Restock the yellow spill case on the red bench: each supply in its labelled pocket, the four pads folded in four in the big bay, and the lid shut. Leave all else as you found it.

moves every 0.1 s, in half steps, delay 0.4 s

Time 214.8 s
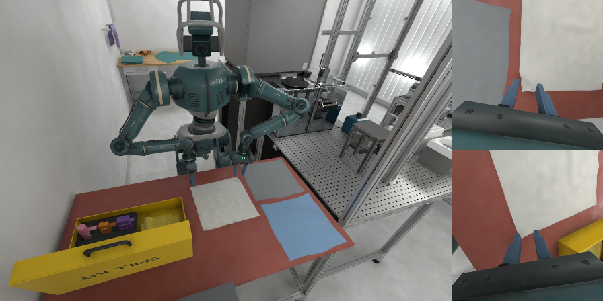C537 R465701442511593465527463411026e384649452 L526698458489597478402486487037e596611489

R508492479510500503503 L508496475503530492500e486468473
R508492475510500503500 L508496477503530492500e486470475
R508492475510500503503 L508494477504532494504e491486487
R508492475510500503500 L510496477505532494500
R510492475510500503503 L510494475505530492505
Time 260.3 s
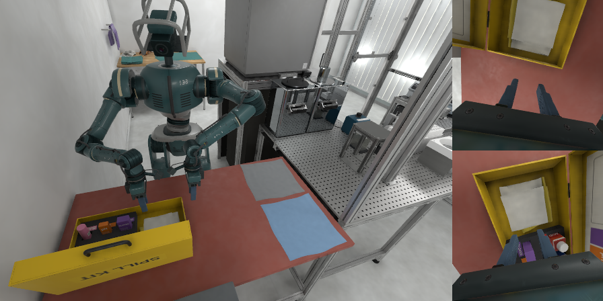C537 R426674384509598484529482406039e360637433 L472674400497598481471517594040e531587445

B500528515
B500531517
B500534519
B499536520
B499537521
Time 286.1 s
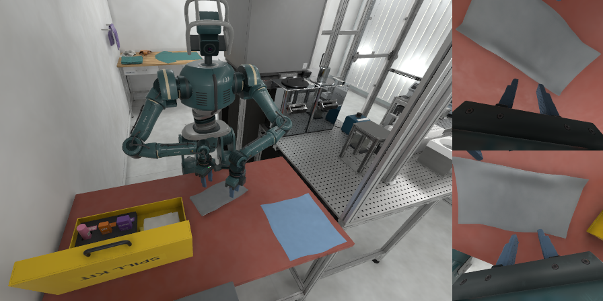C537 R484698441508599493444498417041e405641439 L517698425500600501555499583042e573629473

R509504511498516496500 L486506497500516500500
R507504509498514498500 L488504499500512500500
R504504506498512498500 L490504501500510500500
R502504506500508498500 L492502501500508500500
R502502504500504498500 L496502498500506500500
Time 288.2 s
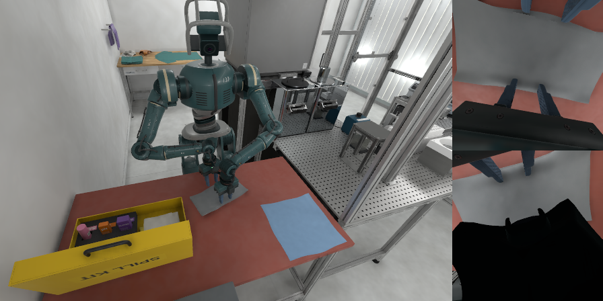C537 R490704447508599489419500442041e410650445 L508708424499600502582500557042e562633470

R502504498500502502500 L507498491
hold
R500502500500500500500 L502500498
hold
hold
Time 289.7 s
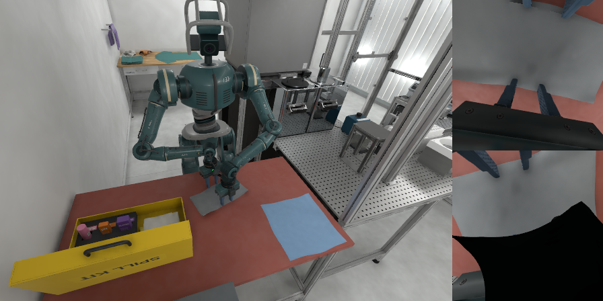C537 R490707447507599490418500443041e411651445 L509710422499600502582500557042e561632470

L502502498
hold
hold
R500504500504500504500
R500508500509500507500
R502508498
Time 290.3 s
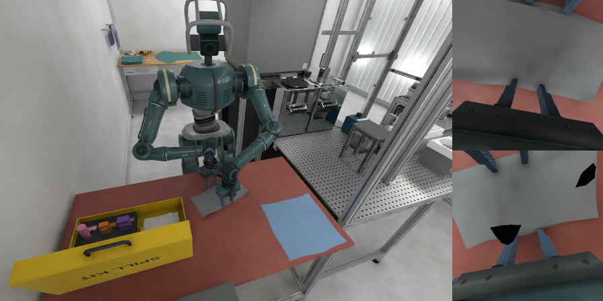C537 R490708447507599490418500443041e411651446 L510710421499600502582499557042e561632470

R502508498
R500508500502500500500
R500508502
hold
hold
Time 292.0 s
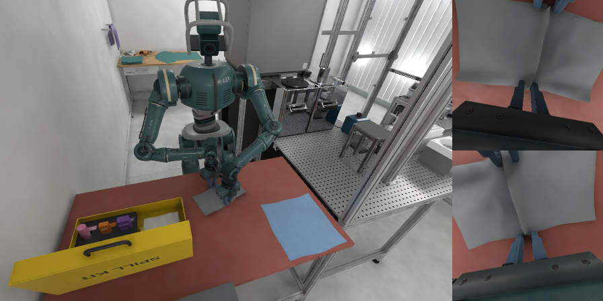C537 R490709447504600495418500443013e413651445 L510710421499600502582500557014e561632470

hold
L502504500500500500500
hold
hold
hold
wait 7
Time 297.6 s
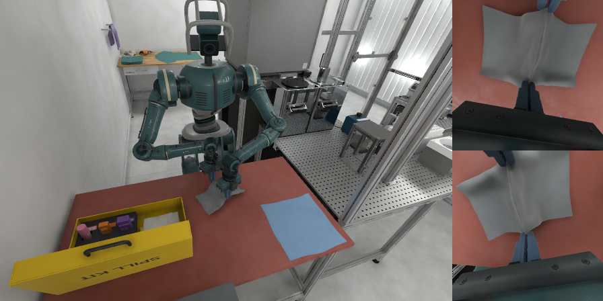C537 R490697447503600494419499442003e413648442 L510698421498600500581501558002e566627469

hold
R500494500 L500494500
R498486500500498500500 L500486500500498502500
R498478500 L502478500
R498474500500496502500 L502474502498496502500
R498466498498496504500 L502466502498496502500
R498458496498494504500 L502460502498494502500
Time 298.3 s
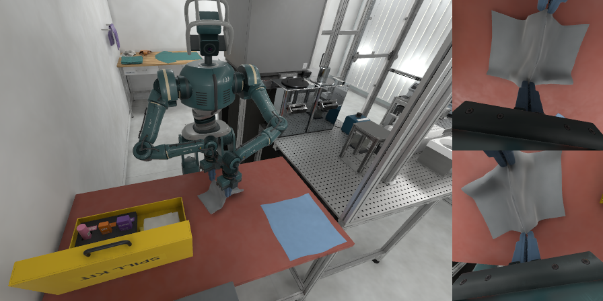C537 R490696446503600493419498441003e414648441 L510696421498600500581501559002e567627469

R496456496498492502500e509478481 L504454502498492502500
R493456493496488504500e504466472 L504454504498490504500
R489466489496482504500e499456468 L504464504496484504500
R487476485496476504500e492462475 L506474504496476504500
R485484483496474504500e487472485 L504482506496472504500e519492507
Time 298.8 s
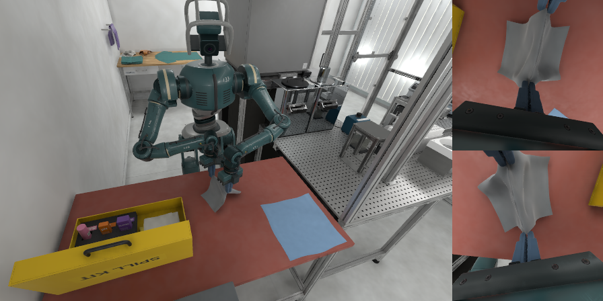C537 R489688446501600492422496438003e415645439 L511688421496600499579504562002e570624469

R484484481496474504500 L504484506496472504500
R484486481496474504500 L504486504496474504500
R486486481496472504500 L502486506496474506500
R486486479494472504500 L502486506496472506500
R486484479494474504500 L502486506496472504500
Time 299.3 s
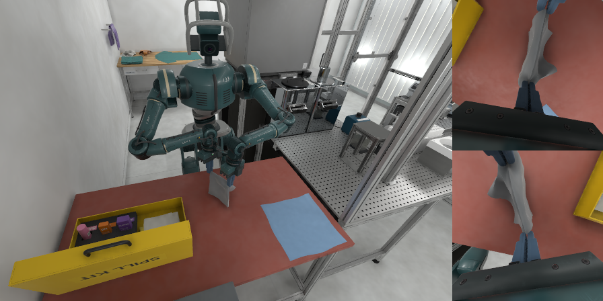C537 R486679443500599489434492425003e414636432 L512679422493600495567508574002e575621471

R488486479494474504500 L502486506496474502500
R488486479494472502500 L503484508494474502500
R488486479494472502500 L501486508494472502500
R490484479494472502500 L499486508494472502500
R490486479494474502500 L498486506494474502500
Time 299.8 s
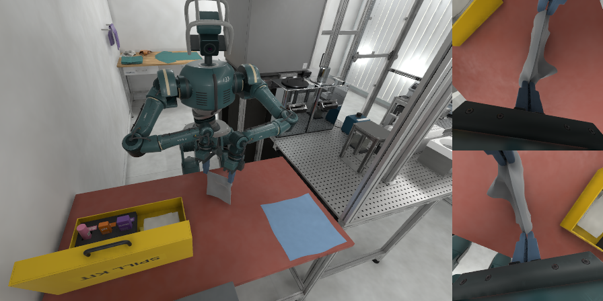C537 R483675438499599485455486412003e410631430 L513675424490599489546514588002e579621473

R492486477494474500500 L499486508494474502500
R492486477494474500500 L499486508496472502500
R492486479494472502500 L497486508496472502500
R492486479494472502500 L495486508494472502500
R494486478494474500500 L495486510494474500500
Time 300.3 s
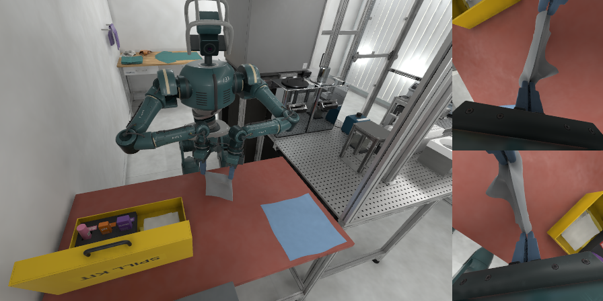C537 R480672432502598480478480404003e405625429 L513671426492598482523520595002e581621475

R496484476494474498500 L495484508494474500500
R496484476494474500500 L495484508494472500500
R496486476494472500500 L493486509494472500500
R496486478494474498500 L491486509494474500500
R498486478494474498500 L491486507494474500500
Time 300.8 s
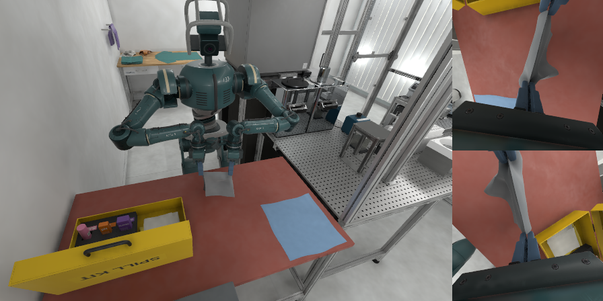C537 R478668426506597476503475403003e400621429 L512668428496597475498525597002e581622475

R500486480494476498500 L491488507494474498500
R501488482496478498500 L493488507496478498500
R499490486496480498500 L493490507496482498500
R499492488496484500500 L494492504496484500500
R499494490496488500500 L494494504498488500500
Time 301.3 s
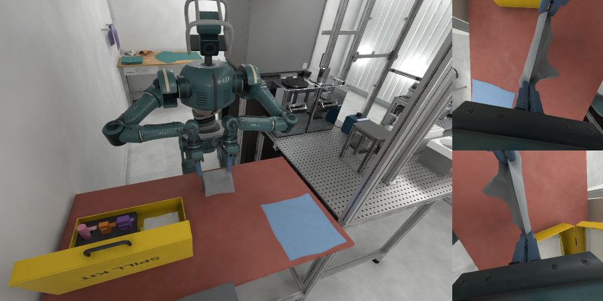C537 R477664420514595473526470408003e395617430 L510664430502595469474530592002e578623473

R499494492498492500500 L498494502500492500500
R500496494498494498500 L498496502500492498500
R500498498500496500500
hold
R500500500500500500500
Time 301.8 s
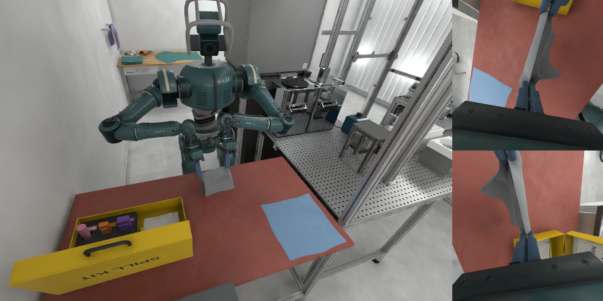C537 R477661416519594472541467415003e392614431 L508661432508594467460534585002e574624471

hold
hold
hold
hold
Re502516504
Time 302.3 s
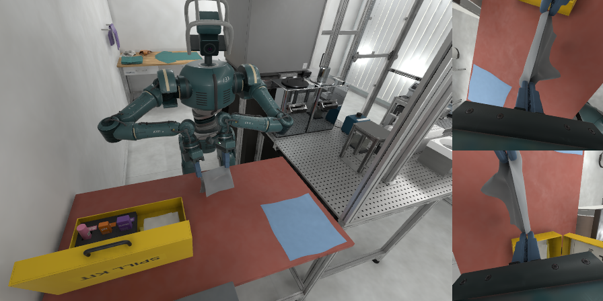C537 R477661416520594472543466416003e391614432 L508661432510594467457534584002e573624471

Re505536510
Re507548513
R500500498e509548513
Re511550515
Re513552517
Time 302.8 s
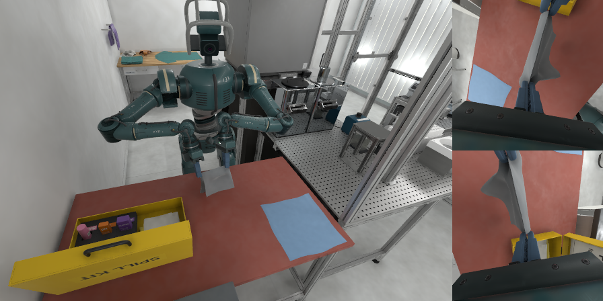C537 R477661416520594472543466416003e391615432 L508661432510594467457534584002e573624471

R500500500e516552519
Re513538515
hold
hold
hold
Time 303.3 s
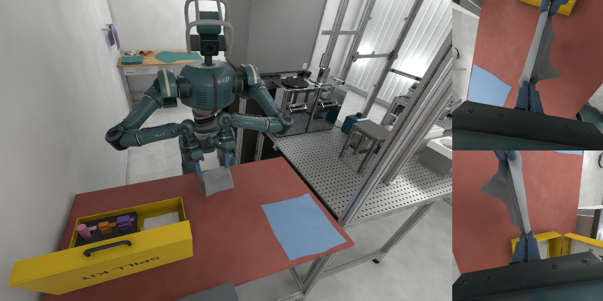C537 R477661416520594472543466416003e393628436 L508661432510594467457534584002e573624471

B500499500
B500496498
B500491495
B500485491
B500479488
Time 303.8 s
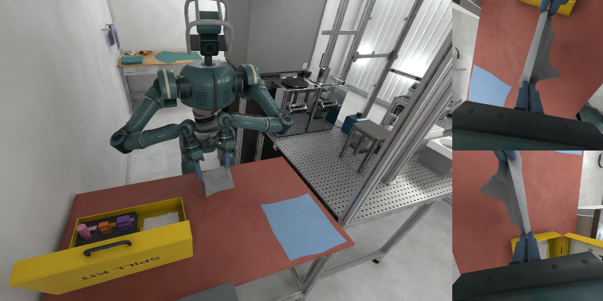C537 R477661416520594472543466416003e395633438 L508661432510594467457534584002e573623471

B499474486
B499470484
B499467482
B499465480
B499464479
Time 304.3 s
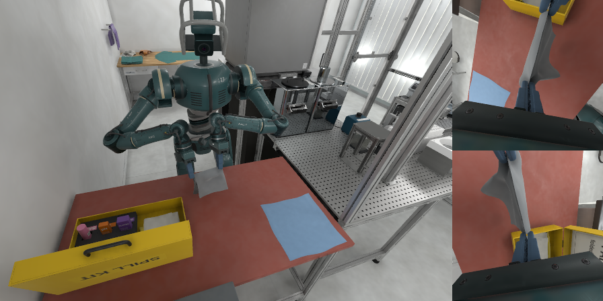C537 R467661413519594472541466415003e388633438 L498661429509594467459534585002e566623467

B499463479
B499465481
B499467482
B499471483
B500474485
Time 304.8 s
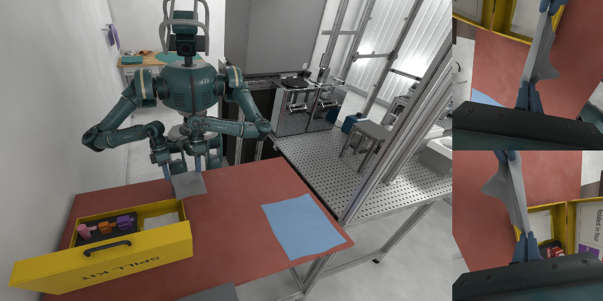C537 R442661409517594470534466412003e365633439 L474661423506594466466534588002e545623456

B500479488
B500484491
B500491495
hold
hold
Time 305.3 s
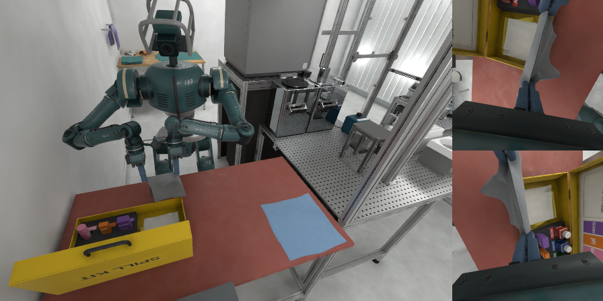C537 R419661407516594469529466411003e343633442 L452661419504594466471534589002e524623447

hold
hold
hold
hold
hold
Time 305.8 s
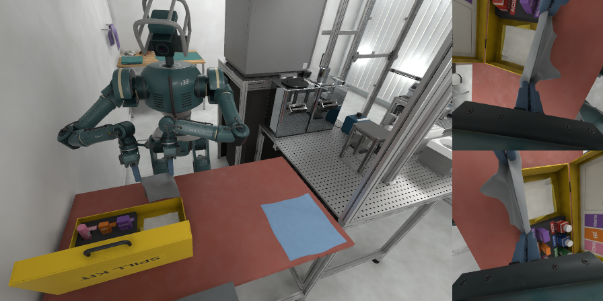C537 R415661407515594469528466410003e338633443 L448661418504594466472534590002e518623445

hold
hold
hold
hold
hold
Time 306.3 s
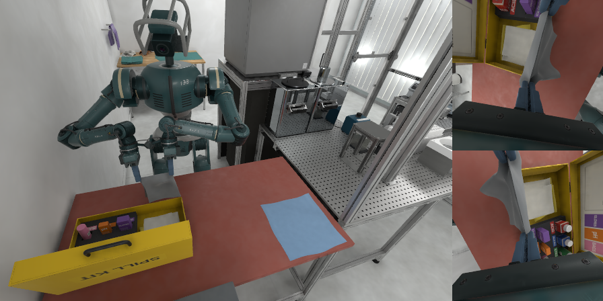C537 R415661407515594469528466410003e338633443 L448661418504594466472534590002e518623445

hold
hold
hold
hold
hold
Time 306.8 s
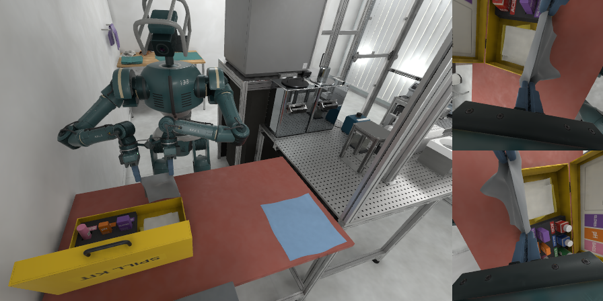C537 R415661407515594469528466410003e338633443 L447661418504594466472534590002e518623445

R498504504 L498504504
R497508508 L497506508
R495512514502500502500 L495510514502500502500
R495512518 L493514519
R494518523504500500500 L492520523502502504500
R490524523504500500500 L490524525502502504500
R491534519504500502500 L491532519504500502500
R495542508504500502500 L493540509506500502500
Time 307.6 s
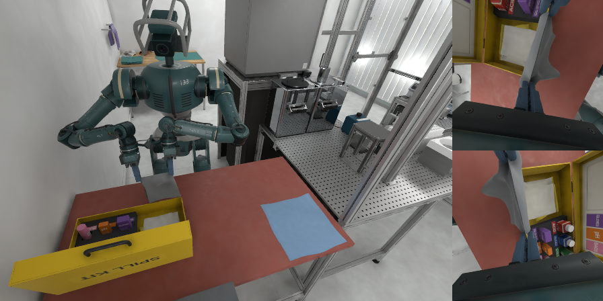C537 R414662409515594470528467410003e337633444 L447662419503594466472533590002e518624445

R496544494506502502500 L496544494506500504500
R497538482506500502500 L499540482506500502500
R501526468506500502500 L502526470504500502500
R504516455504500502500 L505516457504500502500
R506508449502500502500 L506510449504500502500
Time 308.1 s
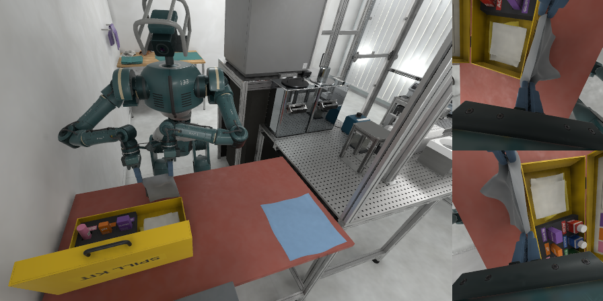C537 R413670413514595473528470409003e334635448 L445669424501595469472530591002e518629447

R506508451504500502500 L506508449
R508510451504500502500 L508508451504500502500
R512512451504500502500 L512512451504500502500
R514514453504500502500 L514514453504500502500
R514514453504500502500 L516514453504500502500
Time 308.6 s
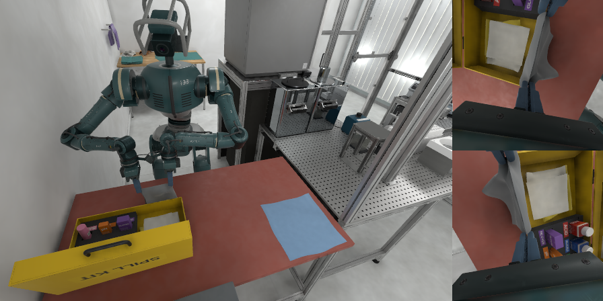C537 R413676405512597477528475407003e338636446 L445676415500597474471525593002e518630448

R514514453504500502500 L514514453504500502500
R514516453504500502500 L514516453506500502500
R514518453504500502500 L514518455506500502500
R513522457506500502500 L515522457504500504500
R513524459506500502500 L513526459504500504500
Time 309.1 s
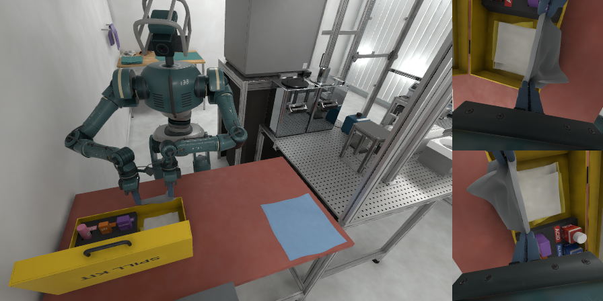C537 R416680392511598482529480406003e346637440 L448680403498597478471521593002e517629447

R513528461504500502500 L513528461506500502500
R511530459504500502500 L511528461506500502500
R511530459506502504500 L513530461506500502500
R511532463506502504500 L511534463506500502500
R511534467504500502500 L511536467506500502500
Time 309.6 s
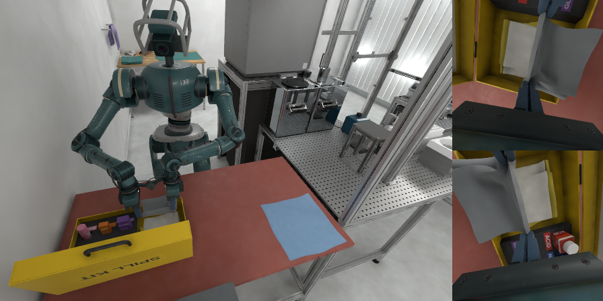C537 R420685380510599488529485405003e356636434 L452685391496598483471515594002e513629446

R508534471504500502500 L510534471504500502500
R506530475504500502500 L508530477504500502500
R507526481 L505526482
R505522486502500502500 L505520486502500500500
R501514488 L503514490
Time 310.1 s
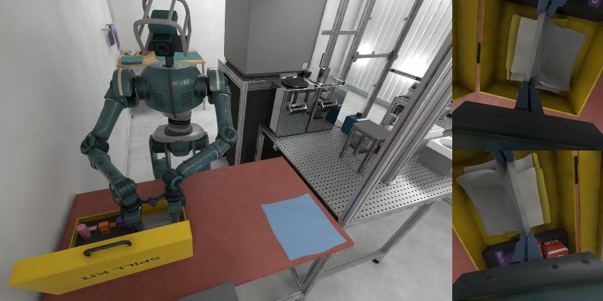C537 R423694370508599493529491405003e368636430 L455694381495599489471509595002e505629444

R501510492 L503510492
L502506496500500500500
hold
R500500498
hold
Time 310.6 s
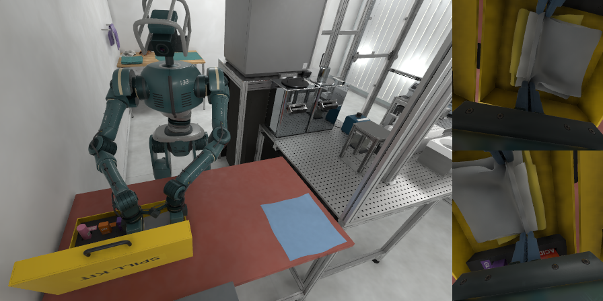C537 R424700366507600496529495405003e377635428 L456700376494600492471505596002e497629443

hold
hold
hold
R500500500500500500533 L500500500500500500534
hold
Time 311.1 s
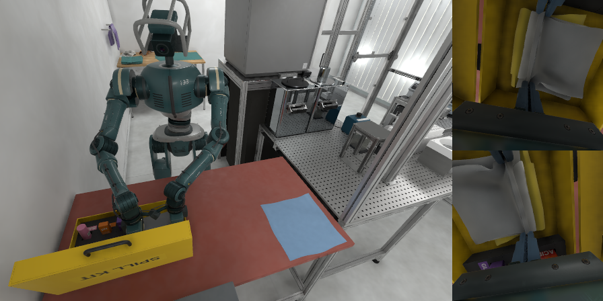C537 R424701365507600496529494405003e378635428 L456701376494600492471506596002e496629443

hold
hold
hold
hold
hold
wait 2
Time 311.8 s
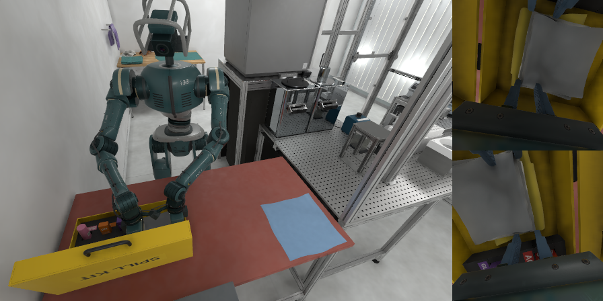C537 R424701365507600496529494405034e378635428 L456701376494600492471506596033e496629443

hold
R502500500
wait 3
R500490500 L502490498
R502480498 L502478496498500500500
R502464496496500498500 L502458496496500500500
R500454496494500498500 L502444498494500498500e534480493
R496446500494500498500 L502434504490500497500e546476492
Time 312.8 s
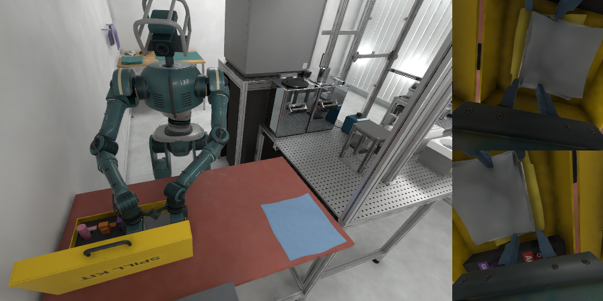C537 R424701365507600496529494405036e378634428 L456701376494600492471506596036e496629443

R496444506492500497500 L501436512488500497500
R495444510490500497500 L508440521490500497500
R493448519490500497500 L513450531492500497500
R498458528 L523464540
R501468540496500498503 L534476551500500498503
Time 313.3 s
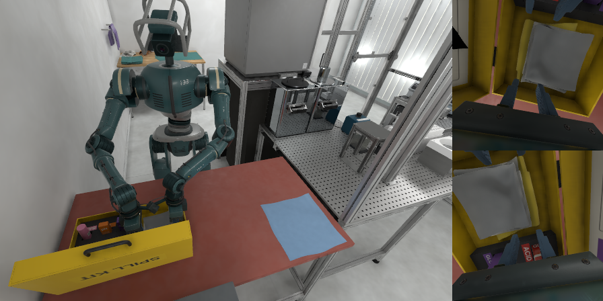C537 R424691364507599493529491405036e374633427 L457689376495599487471511595036e504625442

R506476548498500500500 L539486557
R506482554 L539488557
R508484554 L539488555502498498500
R508488550500500502500 L536490551
R507490538 L527492540
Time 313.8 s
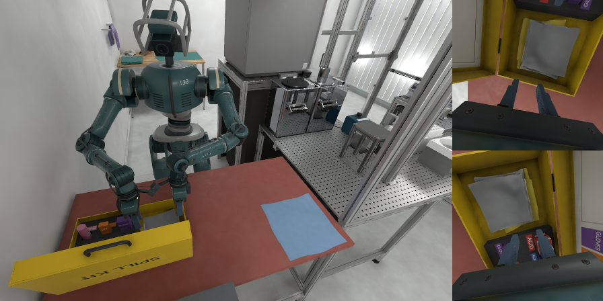C537 R424679370510598485529483406038e363633429 L461677385497598481471518594039e519623445

R504494526 L518496527
R503498512 L509498511
R500500504
hold
hold
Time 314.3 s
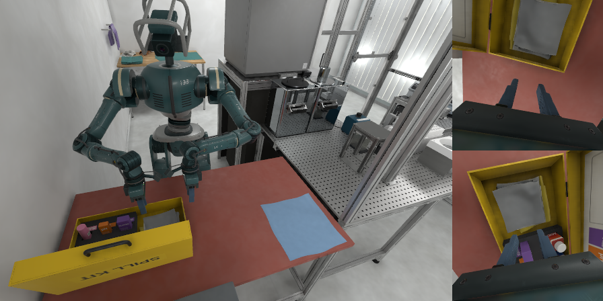C537 R426675383509598484529482406039e359635432 L471674398499598481471518594039e532624452

hold
B500503502
B500509505
B500515508
B500521511
B500526514
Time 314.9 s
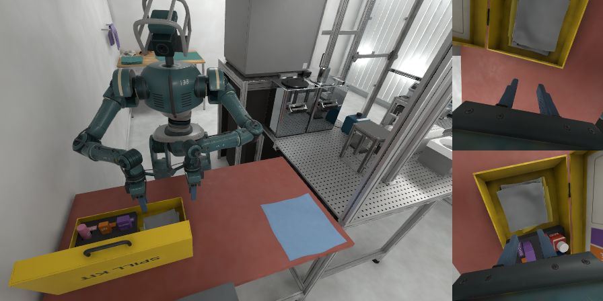C537 R426674385509598484529482406039e358635432 L472674400499598482471517594039e534624453

B500530517
B500533519
B499535520
B499536520
B499536520
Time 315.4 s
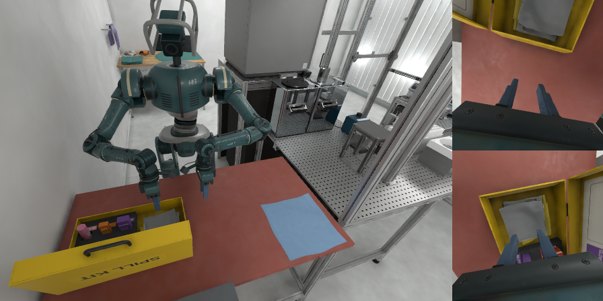C537 R441674386509598485533482407039e370635431 L486674403499598482467517593039e544624457

B500535520
B500533519
B500531517
B500526514
L498500500 B500521512
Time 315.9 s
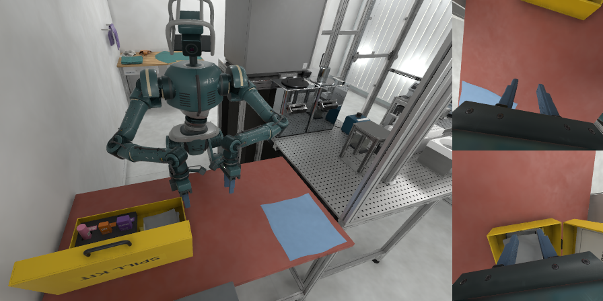C537 R469674390510598485539482410039e394635430 L513674410501598482461517590039e566624469

B500516509
B500510506
hold
hold
L500500500
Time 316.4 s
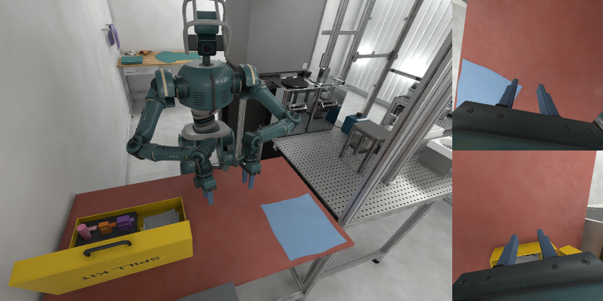C537 R490674395511598486544482412039e414635430 L533674417502598482456517588039e584624479

R506500504 L510500501
R515500509500502502500 L522502502502502500500
R521502514502504502500 L537504505504504500500
R528504520504506502500 L549506506504506500500
R536506527504508504500 L561510507506508500500
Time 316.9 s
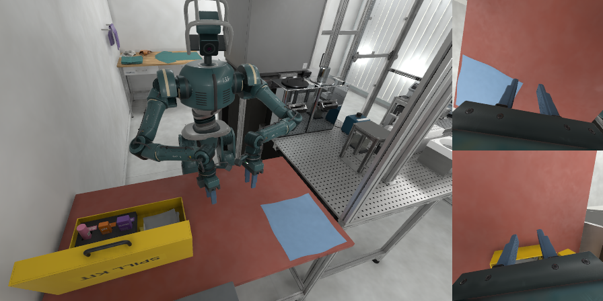C537 R492674395511598486545482412039e417635431 L535674418502598482455517588039e586624481

R543506533504510504500 L569512506508508499500
R543508537504510504500 L571516506508508497500
R543510539504510504500 L569518506506508498500
R543512541504510504500 L565520505506510500500
R543510541504508504500 L562522503508510499500
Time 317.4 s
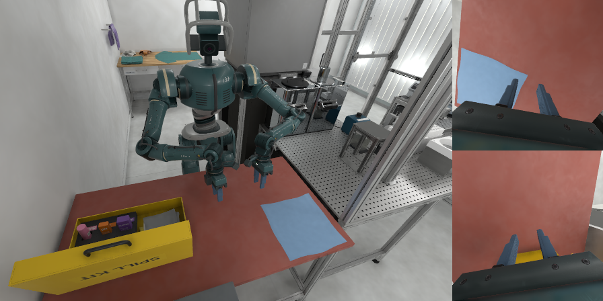C537 R499675400508599488541486410039e424636430 L547676420501599486460514590039e591623485

R541510541504508504500 L558524501508508499500
R542512543504508502500 L554524502506508500500
R544514545504506502500 L550526500506506500500
R542514545504504502500 L548528498
R542516547506502502500 L546532496504502500500
